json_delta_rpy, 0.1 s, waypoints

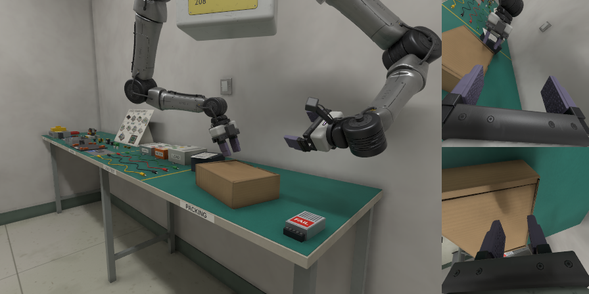R -48 2 128, -2 36 -93, -79 57 23, 38. L 129 240 232, -71 -70 0, -55 55 63, 94. Base. Camera 838 205 292, -95 -26 -16, -27 96 0

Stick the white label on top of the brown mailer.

{"right": {"position": {"x": -8.7, "y": -55.2, "z": -11.2}, "rotation": {"roll": 5.5, "pitch": 17.1, "yaw": 11.0}, "grip": 0.38}, "left": {"position": {"x": -0.1, "y": 0.1, "z": -0.2}, "rotation": {"roll": 0.0, "pitch": -0.1, "yaw": -0.1}}, "base": {"forward": 0.3, "left": 0.3, "turn_left": 0.0}}
